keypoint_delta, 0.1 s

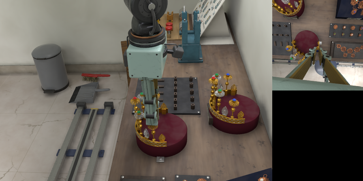R 0 570 689, 0 100 0, -19 0 -98, 11. Camera 730, -5 57 82, 100 8 0

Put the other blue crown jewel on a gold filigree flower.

R501503499498500490502500512
